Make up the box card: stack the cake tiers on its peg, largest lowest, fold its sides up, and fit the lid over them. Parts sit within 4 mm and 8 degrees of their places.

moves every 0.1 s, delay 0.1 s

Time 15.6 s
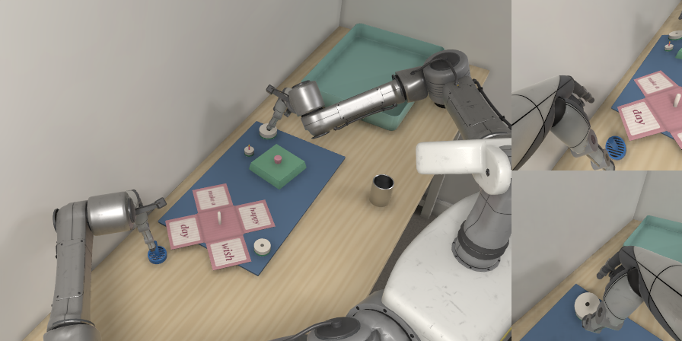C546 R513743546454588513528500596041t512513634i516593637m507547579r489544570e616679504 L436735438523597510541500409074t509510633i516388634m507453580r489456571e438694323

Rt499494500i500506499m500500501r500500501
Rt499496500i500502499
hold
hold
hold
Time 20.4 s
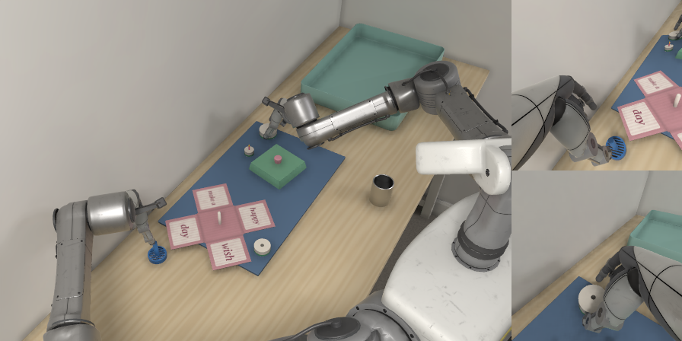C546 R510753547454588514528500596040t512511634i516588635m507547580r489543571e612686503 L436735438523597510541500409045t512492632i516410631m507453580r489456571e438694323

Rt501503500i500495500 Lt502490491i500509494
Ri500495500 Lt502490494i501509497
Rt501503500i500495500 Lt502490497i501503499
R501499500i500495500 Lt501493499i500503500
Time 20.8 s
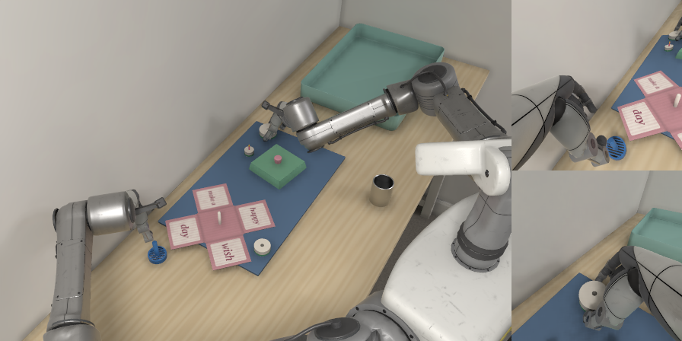C546 R510755547454588514528500596034t513514634i516582635m507547580r489543571e611687503 L436735438523597510541500409026t515480623i517422624m507453580r489456571e438694323

Rt501503500i500495500m500500501 Lt499504503i500502499
Rt500499500i500495500 Lt499504503i501506499m500500498r500500498
Rt500503500i500497499m501500500 Lt499505499i500502500m499500500r500501500
Rt500508500i500493499m500500497r500500498 Lt501498497m500500501r500500501
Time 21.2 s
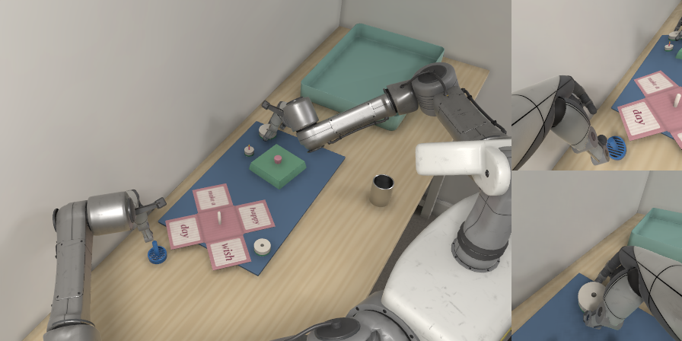C546 R510755547454588514528500596032t513514634i516578636m507547580r489543571e611687503 L436735438523597510541500409025t514480625i518426623m507453579r489456570e438694323

Rt501513499i501491498r500500497 Lm500500501r500500501
Rt501512499m500500496r500500497 Lt501496499i500499500
Rt501513498i502488498m500500497r500500497 Lt500498500
R501497499t501513498i501488498m500500497r500500497 Lt500497500i500503499m500500499r500500499
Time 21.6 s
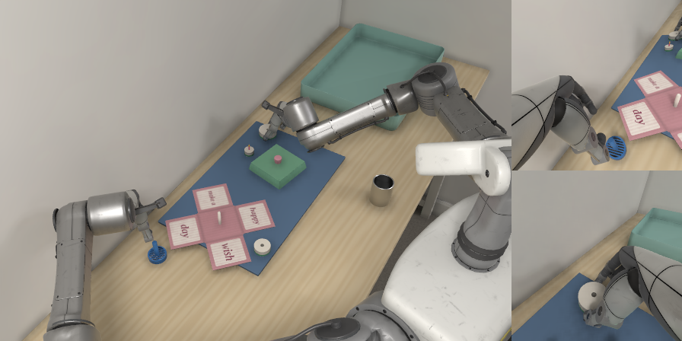C546 R510755547454588514528500596030t513517634i517578635m507547576r489543568e611687503 L436735438523597510541500409022t515477622i517425624m507453580r489457571e438694323

R501487499t501512498m500500497r500500497 Lt500499500i499500500m501500500r500500499
R501475499t501512499m500500497r500501497 Lt500499500i500501500m500500501r499500500
R500463498t500512499m500500497r500501497 Lt500498500i500499500m500500501r500500501
R498457493500499500500t500512499m500500497r500501497e502476501 Li500499500
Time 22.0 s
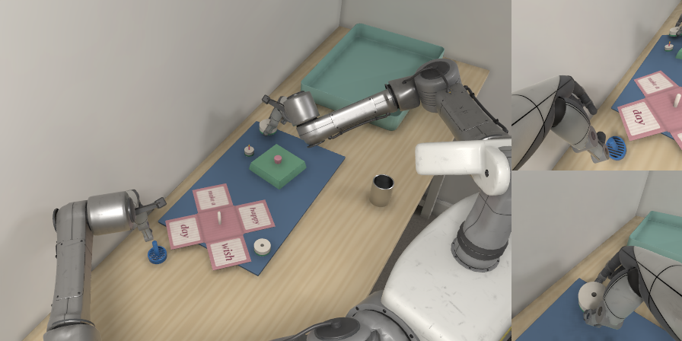C546 R510749547454587514528500596029t513517634i516578635m507547573r489544564e612685503 L436735438523597510541500409020t515476622i517426623m507453580r489457571e438694323

R492463477500496500500t500512499m500500497r500501497e498478501 Le500501504
R485474460500493500500t500512498m500501497e493486501
R480487448500490500500t500512498r500501499e489496500
R478495442499489500500t500512498m500501498r500501499e484501500
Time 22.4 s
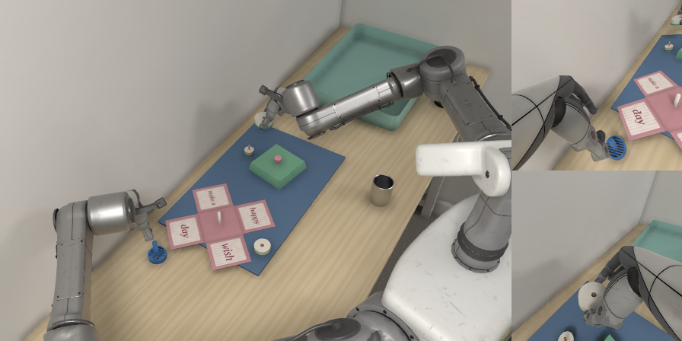C546 R505736536452587511522499598030t513517634i516578635m507548569r489545561e612676503 L436735438523597510541500409019t516474622i517425623m507453581r489457572e438695323

R477499439499489500500t500512499e481503498
R478500439500489500500t500512499e476504498
R478500439500489500500t500512499e474505497
R477500439499489500500t500513498e472504495
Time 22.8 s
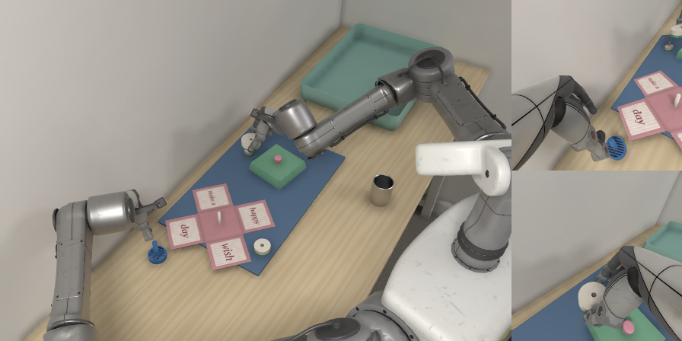C546 R496735510451587504506499600030t513517634i516578635m507548567r489546560e606677503 L436735438523597510541500409019t516474622i517425623m507453581r489457572e438694323

R477500440499489500500t500513498e470505494 Le501504503
R477498440500488500500t500513498e467505492
R478500440500488500500t500512498e467507491
R478498441499489500500t500512499e465505489
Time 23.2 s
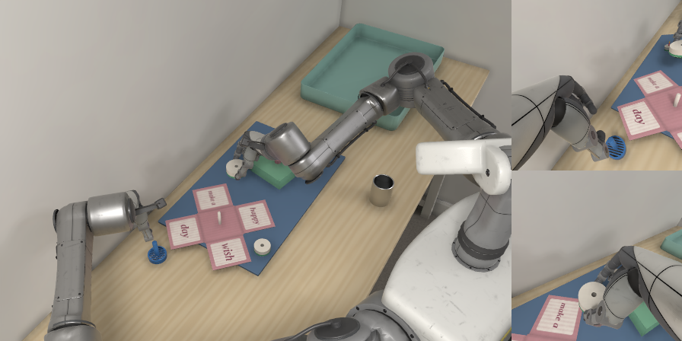C546 R486735485452588496490499599030t513517634i516578635m507548567r489546560e594679500 L436735438523597510541500409019t516474622i517425623m507453581r489457572e438695324

R479502442499490500500t500512499e464507487
R480503447500490500500t500512499e466507486
R487511463500493500500t500512498e476510489
R495516481t500512498e489513494
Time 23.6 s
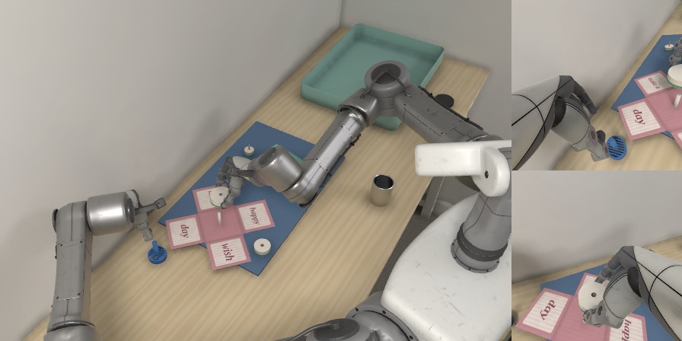C546 R478737462453588489476499597030t513517634i516578635m507548567r489546560e579681495 L436735438523597511541500409019t516474622i517425623m507453581r489457572e438695324

R500512495499499500500t500512498
Rt500512498
R501499500500499501500t500512499
Rt500512499
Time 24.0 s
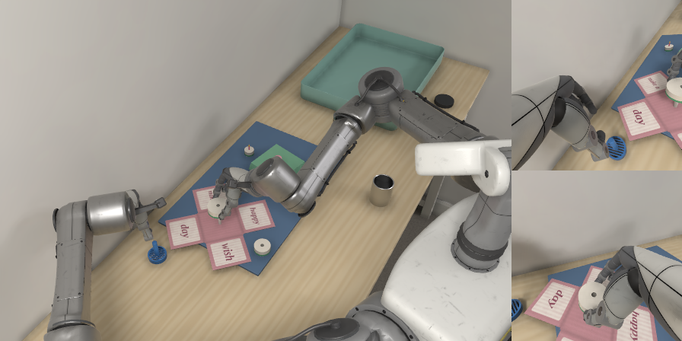C546 R477741459454588488475500597030t513517634i516578635m507548567r489546560e576684493 L436735438523597510541500409019t516474622i517425623m507453581r489457572e438695324

Rt500512499
Rt500513498
Rt500513498
R502499501t500512498 L502499500
Rt499512498
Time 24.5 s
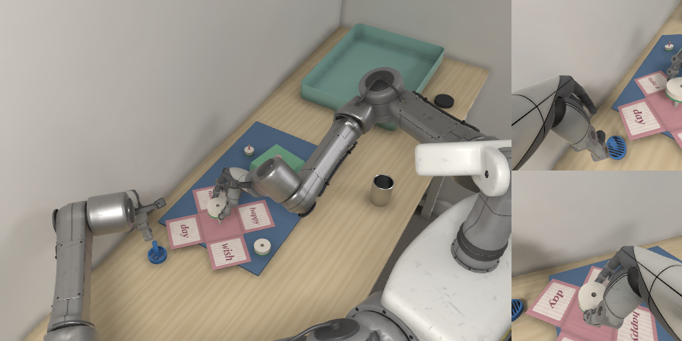C546 R477741459453587488474500597030t513517634i516578635m507548567r489546560e576684493 L436735438523597511541500409019t516474622i517425623m507453581r489457572e438695324

Rt499512498
Rt499512499
Rt499512499
Rt499512499
R502501501t499513498
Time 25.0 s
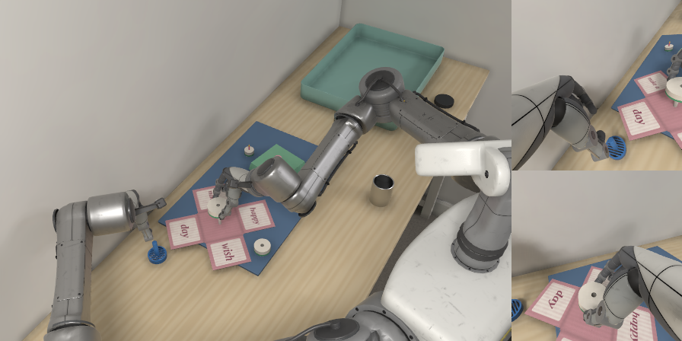C546 R477741459453587488474500597030t513517634i516577635m507548567r489546560e577684494 L436735438523597511541500409019t516474622i517425623m507453581r489457572e438695324

R502504502t499513498
R502507502t499513498
R501508501t499512498
R501510501t499512498
